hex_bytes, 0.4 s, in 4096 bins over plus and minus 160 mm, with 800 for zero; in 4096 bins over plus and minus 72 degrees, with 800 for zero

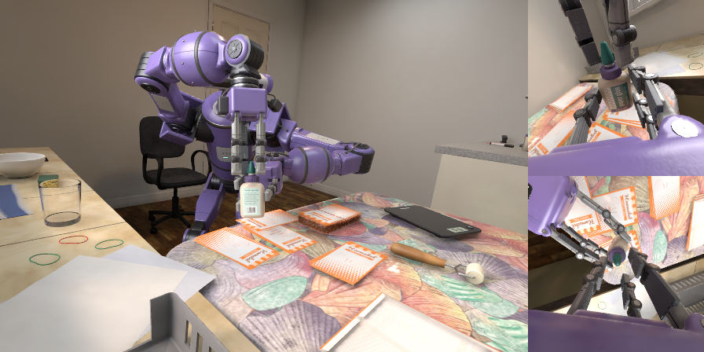R -30 133 654, 9 98 -19, 26 -21 -94, 34. L -8 200 658, -19 8 -98, -97 13 20, 54. Camera 307, 2 23 97, 100 -8 0

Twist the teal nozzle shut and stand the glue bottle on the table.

7FF800800800800800FFB800801800800800800A01
